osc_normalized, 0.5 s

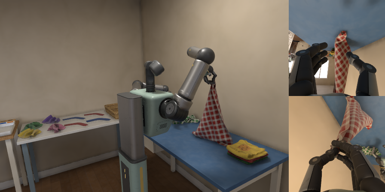R 575 -76 1342, 56 -1 -83, -69 54 -47, 0, tips 0 -4 142, 23 -4 142, 0 14 148, -23 4 145. L 549 252 1010, -1 -74 -67, 100 -1 -1, 50, tips 0 34 145, 23 -33 147, 0 -33 147, -23 -33 147. Base. Camera -630 -1044 1559, 51 84 -21, 85 -53 -5

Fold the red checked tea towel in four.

[-0.003, -0.006, -0.004, 0.000, 0.000, 0.000, 1.00, 0.000, 0.000, 0.000, 0.000, 0.000, 0.000, 0.000, 0.000, 0.000, 0.000, 0.000, 0.000, -0.005, -0.009, -0.001, 0.000, 0.000, 0.000, 0.20, 0.000, 0.000, 0.000, 0.000, 0.000, 0.000, 0.000, 0.000, 0.000, 0.000, 0.000, 0.000, 0.000, 0.000, 0.000]
